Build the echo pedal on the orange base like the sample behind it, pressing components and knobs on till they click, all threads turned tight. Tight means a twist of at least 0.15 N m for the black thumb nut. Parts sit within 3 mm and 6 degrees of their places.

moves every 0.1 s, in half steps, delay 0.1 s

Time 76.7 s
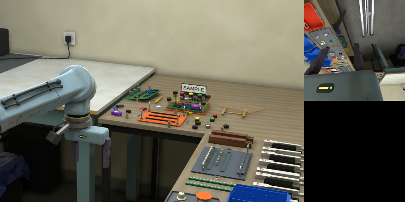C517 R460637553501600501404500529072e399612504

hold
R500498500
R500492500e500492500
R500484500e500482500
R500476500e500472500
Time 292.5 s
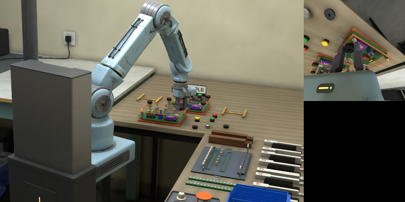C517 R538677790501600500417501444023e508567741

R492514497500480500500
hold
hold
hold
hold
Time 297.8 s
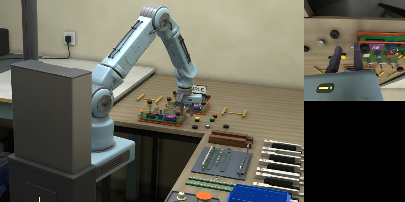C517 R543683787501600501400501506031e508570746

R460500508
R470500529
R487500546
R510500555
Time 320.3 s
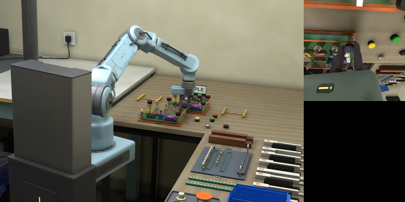C517 R549684820500600501600500497023e485599781

R497500497500544500500
R496500493500586500500e472524519
R495500491500602500500
R493500492500598500500
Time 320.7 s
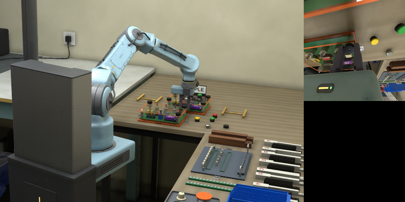C517 R549684819500600501594500466023e483601783

R495500497500564500500
hold
hold
hold
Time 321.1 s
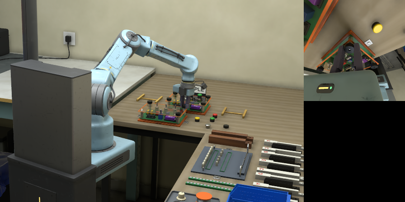C517 R549684818500600500568500427023e479605785

R497500500500500500510
R497500500500500500509
hold
hold
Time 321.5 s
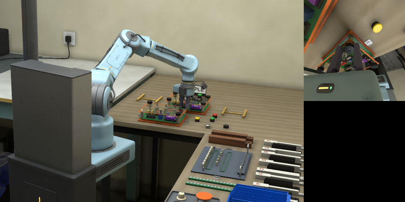C517 R549684818500600501568500426033e479605785

R500500503500474500500
R507498505498432501500
R509498508498404501500
R509498511501396502500
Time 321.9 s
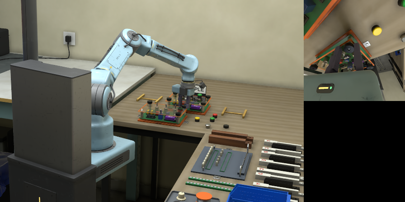C517 R549684818500600500582500443032e481603784

R502498511501396502500
R501498513500396500500
R498500513500398500500
R496500511500398500500
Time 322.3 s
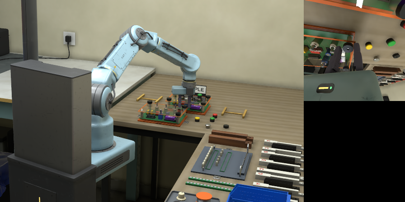C517 R550683821500600501598500518032e487598780

R492500509500398500500
R489498509500398500500
R491500505500420500500
R494502500500462500500
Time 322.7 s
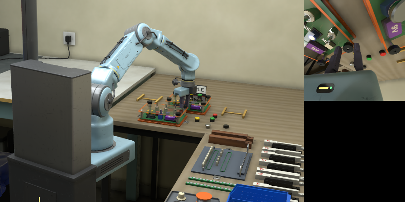C517 R549683823500600501558499582032e492595776

R497502497500490500500
R499502498
hold
hold
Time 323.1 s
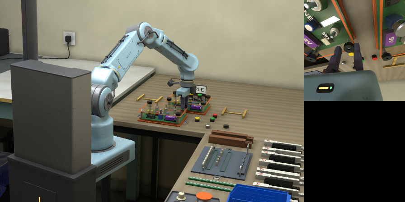C517 R548683823500600501542499591032e493593775

hold
R500500500500502500468
hold
hold
hold
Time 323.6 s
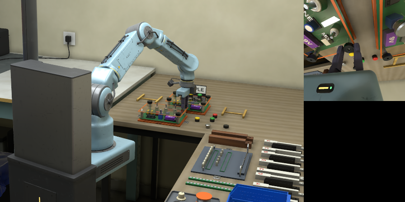C517 R548683823500600501543499590024e493594775

hold
hold
R502500499500522500500
R503500497500564500500
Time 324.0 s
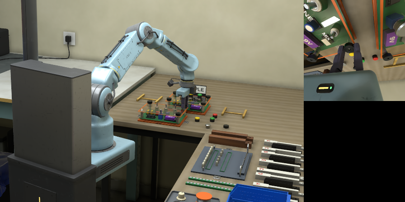C517 R548683823500600501543499590023e493594775

R505500493500596500500
R505500490500606500500
R505500490500582500500
R500500494500540500500
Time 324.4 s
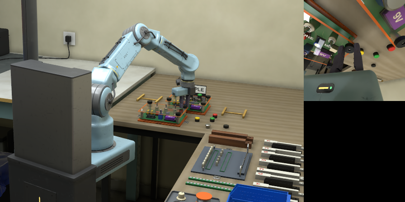C517 R549683822500600501586499550023e489596778

R499500498500512500500
hold
hold
R499500498500502500510
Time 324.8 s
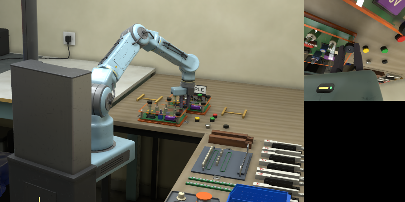C517 R549683821500600501594499535022e488597779

hold
hold
hold
R500500500
R503500500
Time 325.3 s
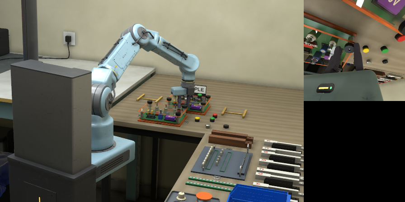C517 R549683821501600501594499534032e488597779

R507488499498496501500
R510462496498490501500
R527460482500468500500
R555486460500432500500e549484471
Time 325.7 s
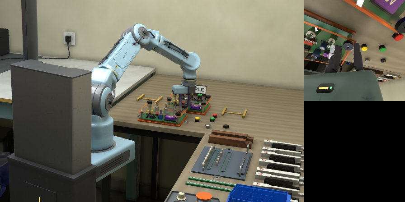C517 R550680821500600500593500537032e489596778

R576512447500410500500e571498465
R580516446500406500500
R579512445500404500500
R581514443500402500500
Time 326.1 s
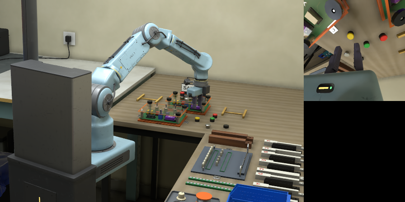C517 R565679811500600501556499583032e502594770

R581516443500402500500
R578514446500406500500
R573516450500412500500
R555526463500434500500
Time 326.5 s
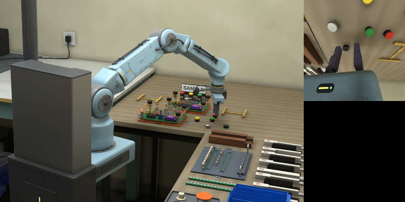C517 R583682798500600501486499599032e519597759

R531530478500460500500
R512518492
R503506497502496499500
R500500500
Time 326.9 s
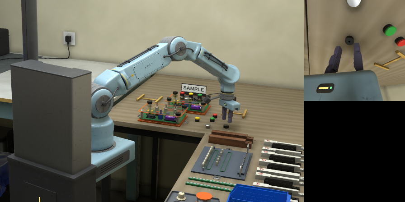C517 R591687792500600501454499589032e527602754

hold
hold
R498502501
R498514501
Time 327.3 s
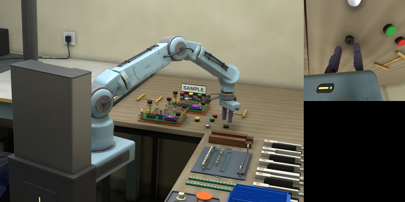C517 R591687792500600501453499588032e527602754

R498528501
R500534500
R500532500
R502520499
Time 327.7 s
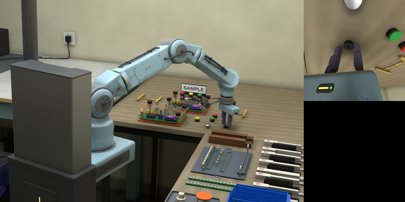C517 R591693792500600501453499589032e528604754

R502510499
hold
hold
hold
R499500498500500500468
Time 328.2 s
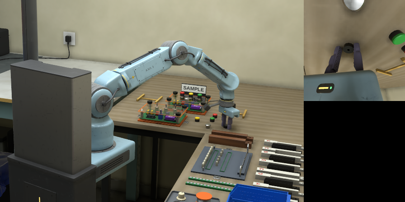C517 R591695792500600501453499589032e529606754

hold
hold
hold
hold
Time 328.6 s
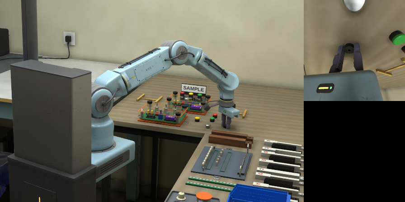C517 R591695792500600501453499589024e528606754

hold
R500486500
R500460500500498500500
R477448501500484500500
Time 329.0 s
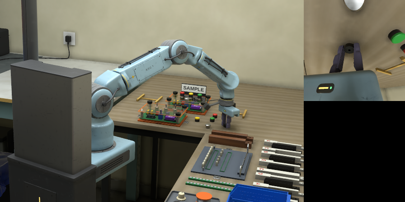C517 R591693792500600501453499588023e528605754

R443454504499460498500
R416466507499440498500
R404476509498432501500
R400482507498430501500
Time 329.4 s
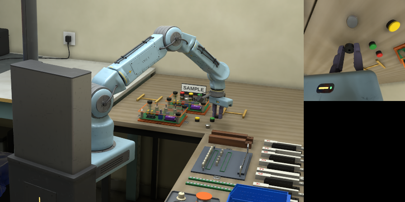C517 R578684793501600501427500568023e522591753

R399484508500428500500
R399482508500428500500
R403482507498430501500
R403482507498430501500
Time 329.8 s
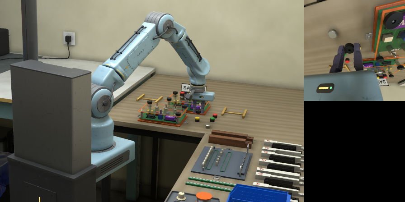C517 R556680795501600501402501521023e512578750

R402482509500430500500
R402482509500428500500
R402482509500428500500
R400484507498430501500
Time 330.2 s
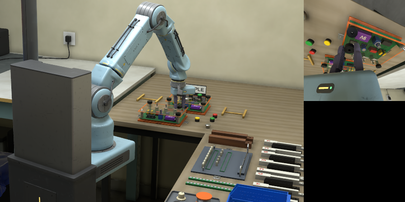C517 R534676797501600501406501467023e504569747

R399484508498430501500
R402482509500430503500
R404482509501430502500
R409492508500434500500
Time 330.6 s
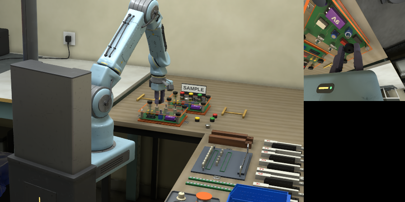C517 R512673799500600501436500423023e497563745

R419508507500442500500
R440526504498458501500
R470540502500480500500
R493538501500494500500
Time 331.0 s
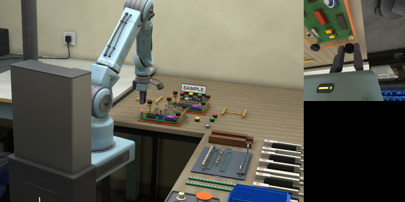C517 R497676801500600500469500405023e492561747

hold
hold
hold
hold
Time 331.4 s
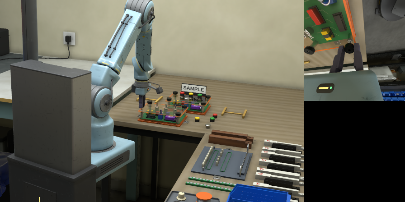C517 R497679801500600500470500405023e492564750

hold
R502502499
R503506500501502502500
R503508500
R502508499
R499506498
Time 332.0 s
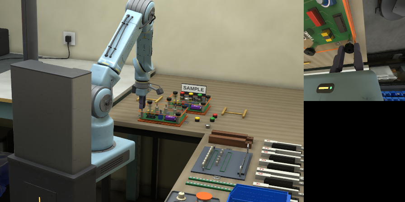C517 R497680801500600501469501405023e493564750

R500506500
hold
hold
hold
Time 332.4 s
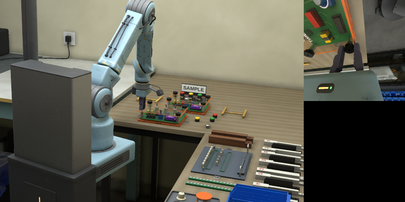C517 R497682801500600501469501405023e493565751

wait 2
R499504498500508500500
R497508500500520500500
R494508502499550498500
R494504502499578498500e457496521
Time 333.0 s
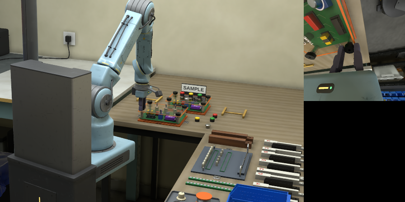C517 R497683801500600501458501409023e493565752

R494502505500592500500
R494502505500588500500
R498502504499554498500
R498502501499520498500
